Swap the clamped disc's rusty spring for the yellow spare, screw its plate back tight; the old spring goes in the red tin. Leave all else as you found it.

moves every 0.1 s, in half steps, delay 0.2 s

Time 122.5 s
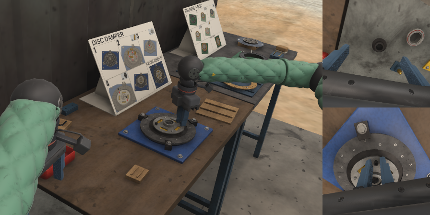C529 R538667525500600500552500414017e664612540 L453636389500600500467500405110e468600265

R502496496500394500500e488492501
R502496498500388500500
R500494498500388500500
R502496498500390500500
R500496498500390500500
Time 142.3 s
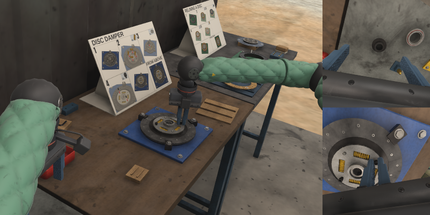C529 R538667525501600500599499488009e664612540 L453636389500600500467500405110e469600265

R500494498500588500510
R500494498500542502509
hold
R502498496
R502498496500476500500
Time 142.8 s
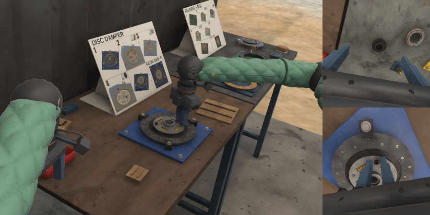C529 R538666526500600500559500419018e664612540 L453636389500600500467500405110e469599265

R502498498500432500500e486494501
R502496498500400500500
R502494498500392500500
R502496496500390498500
R500496498500388500500
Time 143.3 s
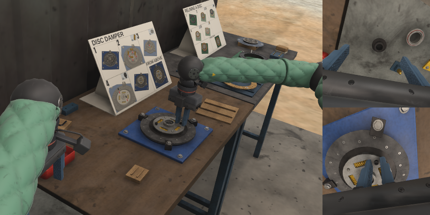C529 R538666526500600500587500451018e664611540 L453636389500600500467500405110e468599265

R500498498500392500500e486492501
R502496498500394500500 Le497510510
R500494496500390500500
R502498496500392500500
R502496498500390500500e488492501
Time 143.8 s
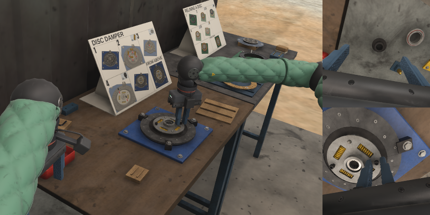C529 R538667526501600500583500556018e664612540 L453636389500600500467500405110e468600265

R502496498500392500500
R500494498500392502500
R500498496500392500500
R500496498500388500500
R500496498500390500500
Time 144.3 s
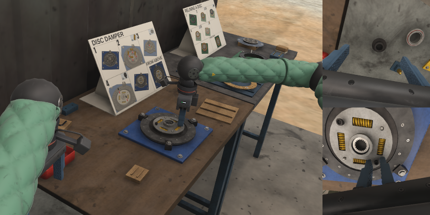C529 R538666526500600500497500600018e664612540 L453636389500600500467500405110e468600265

R502496498500390500500e488494501
R502496496500390500500
R502494496500392500500
R502498498500390500500
R500498498500392500500
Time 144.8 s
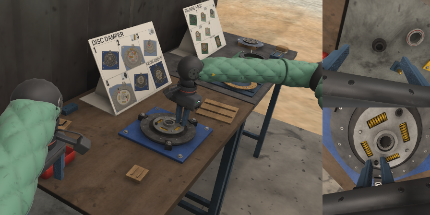C529 R538666525500600500413500550018e664612540 L453636389500600500467500405110e468600265

R500496498500390500500e486492501
R502494498500390500500
R502494498500392500500
R502498496500390498500
R500498498500390498500
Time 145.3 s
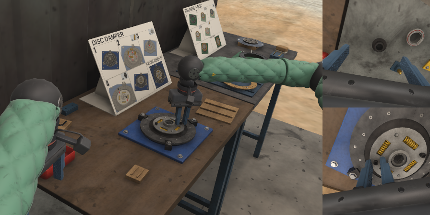C529 R538666526500600500411500454018e664612540 L453636389500600500467500405110e468600265

R500496498500416500500
R502496498500458500500
R502496496
hold
hold
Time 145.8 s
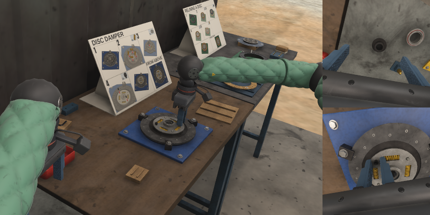C529 R538667526501600500462500408018e664612541 L453636389500600500467500405110e468600265

R502496498500500500483
hold
hold
hold
hold
hold
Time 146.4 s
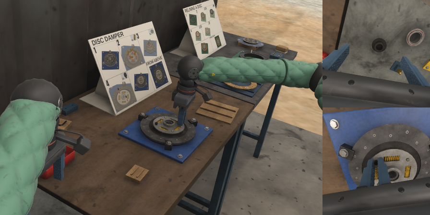C529 R538666526501600500462500408009e664612541 L453636389500600500467500405110e468600265

R500496496500524500500
R500496496502566502500e488492501
R500496496502594502500
R500496498500602500500
R500496498498606500500
R500496496500606502500
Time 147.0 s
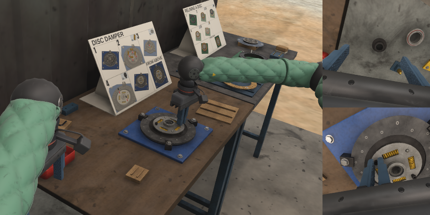C529 R538666526500600501422501437009e664611541 L453636389500600500467500405110e468599265

R500496498502604502500
R500496498500606502500e488492501 Le499504512
R500496498500606500500 Le497512512
R500496498500618500500
R500496496500616502500
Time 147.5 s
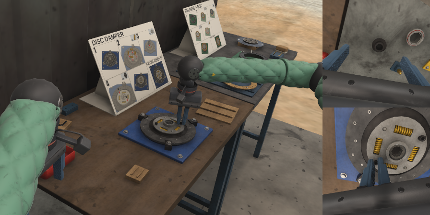C529 R538667526500600500403500523009e664611541 L453636389500600500467500405110e468600265

R500496496502608502500
R500496498502606500500
R500496496500604500500
R500496496500604502500
R500496496500604502500
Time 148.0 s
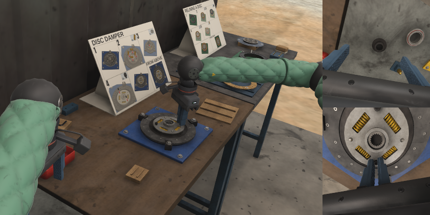C529 R538667526501600500462500592009e664611540 L453636389500600500467500405110e468600265

R500496496500604500500
R500496496500604500500e486492501
R500496496500606500500
R500496496502606500500
R500496496502606500500
